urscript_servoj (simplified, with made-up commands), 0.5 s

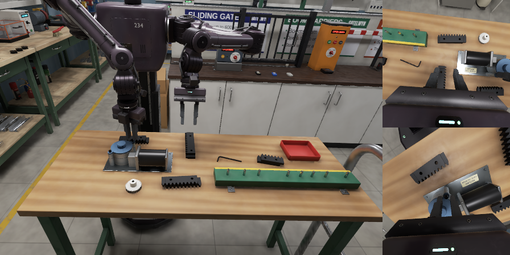R joints 121 -7 -134 95 -40 26 -146, 445 36 93, 0 0 -100, 37 93 0, 19. L joints 83 69 -79 129 -84 -18 -32, 449 251 167, 38 0 -93, 0 -100 1, 35. Torso joints 778. Base. Camera 1147 228 587, -84 4 -54, 2 100 5
right: servoj([2.1078, -0.1164, -2.3436, 1.6657, -0.6909, 0.4539, -2.5533])
right: rq_move(211)
left: servoj([1.4539, 1.1996, -1.3703, 2.2469, -1.4628, -0.3104, -0.5562])
left: rq_move(175)
set_torso([0.778])
set_base([0.000, 0.000, 0.0000])

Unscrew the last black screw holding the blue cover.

right: servoj([2.0387, -0.0177, -2.2232, 1.6430, -0.8800, 0.4167, -1.9436])
